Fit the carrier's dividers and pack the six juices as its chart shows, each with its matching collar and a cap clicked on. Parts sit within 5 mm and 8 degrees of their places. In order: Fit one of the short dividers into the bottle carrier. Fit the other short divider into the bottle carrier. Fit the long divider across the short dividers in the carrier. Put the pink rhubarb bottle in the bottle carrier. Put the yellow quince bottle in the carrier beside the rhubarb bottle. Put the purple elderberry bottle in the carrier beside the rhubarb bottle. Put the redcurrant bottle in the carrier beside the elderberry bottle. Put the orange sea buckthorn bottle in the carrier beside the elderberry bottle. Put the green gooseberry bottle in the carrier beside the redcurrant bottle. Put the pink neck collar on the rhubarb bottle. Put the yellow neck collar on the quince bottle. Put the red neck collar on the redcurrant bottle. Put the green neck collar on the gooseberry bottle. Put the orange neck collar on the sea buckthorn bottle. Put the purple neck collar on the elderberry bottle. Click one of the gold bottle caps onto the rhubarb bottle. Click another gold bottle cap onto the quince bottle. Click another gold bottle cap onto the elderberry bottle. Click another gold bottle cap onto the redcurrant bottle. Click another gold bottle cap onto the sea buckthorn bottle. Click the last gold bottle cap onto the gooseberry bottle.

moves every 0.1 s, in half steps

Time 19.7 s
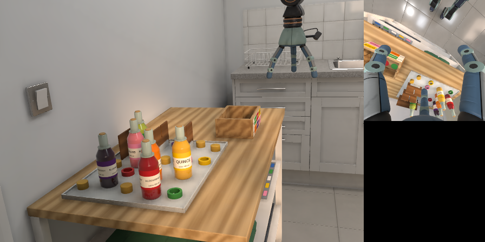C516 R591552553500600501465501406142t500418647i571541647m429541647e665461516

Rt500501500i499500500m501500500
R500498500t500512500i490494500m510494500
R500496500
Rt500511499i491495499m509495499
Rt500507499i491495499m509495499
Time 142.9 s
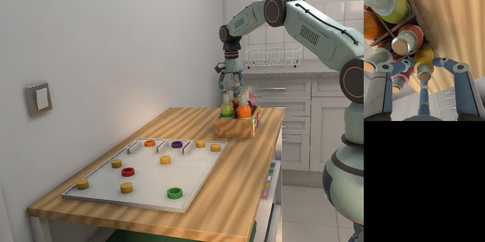C516 R550583630501600501480499598043t500470646i525514646m475514646e583500551

R499458497t500496500i504502500m495503500
R491434487i504502500
R478424473
R456450449m498502500
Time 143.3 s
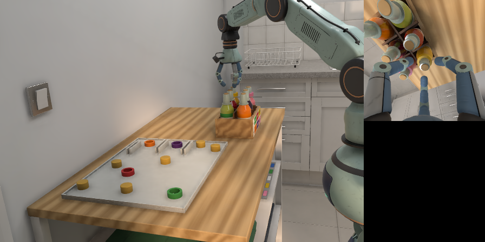C516 R548570627500600501480499598052t500466646i529516646m471516646e583495548

R435486428m499501500
R428510420
R428518420t500499501i501501501
R428524420
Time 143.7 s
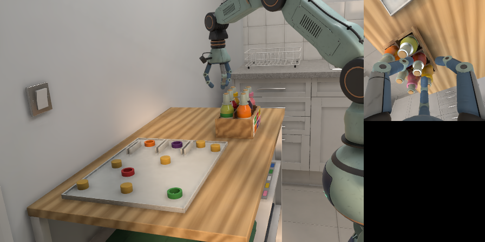C516 R533570610501600501480499598053t500466646i530517646m470517646e577487538

R430524421
R430524421
R430524421
R430526421
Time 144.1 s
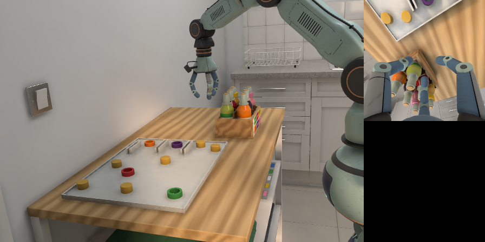C516 R518576593501600501480499598055t500465647i531518647m470517646e571484529

R429524422
R430524421
R428526420
R430526421
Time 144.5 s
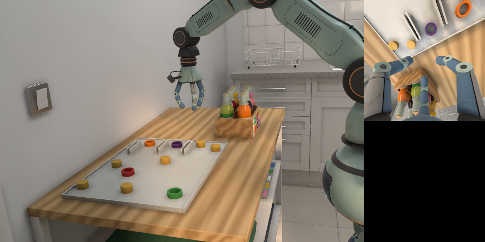C516 R502581575501600502480499598055t500465647i531518647m470517646e563485522

R428526420
R428524420
R428524420
R432526422
